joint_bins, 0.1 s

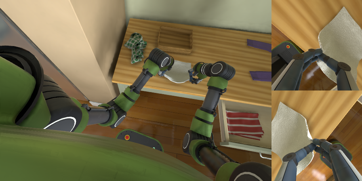R joints 1 12 106 30 -85 134, 587 -171 850, 10 1 -100, -64 -76 -7, 0, tips 0 -11 142, 12 -2 146, -12 -1 145. L joints -22 12 105 8 -75 162, 567 22 850, 10 4 -99, 78 -63 5, 0, tips 0 11 143, 12 6 142, -12 -3 147. Torso joints 560. Base. Head 21 65. Camera 91 21 1543, 39 15 -91, 36 -93 0

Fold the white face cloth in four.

132 124 143 134 121 128 0 128 128 128 128 128 128 128 128 128 120 123 144 119 123 129 0 128 128 128 128 128 128 128 128 128 128 128 128 128 128 128
